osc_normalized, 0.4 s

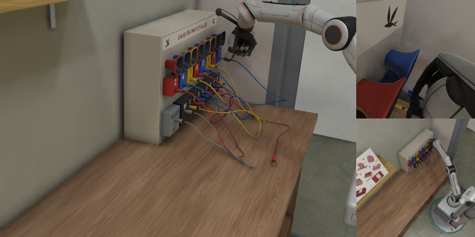R 774 -444 189, 30 2 -95, 7 -100 0, 0, tips 25 51 154, 26 78 157, 9 64 89, -14 61 80, -31 59 72. Base. Camera 166 1379 684, 39 -84 -37, -90 -43 4

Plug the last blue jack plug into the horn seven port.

[0.041, 0.000, 0.008, -0.006, -0.007, -0.001, 1.00, 0.000, 0.000, 0.000, 0.000, 0.000, 0.000, 0.000, 0.000, 0.000, 0.000, 0.000, 0.000, 0.000, 0.000, 0.000, 0.000, 0.000, 0.000]
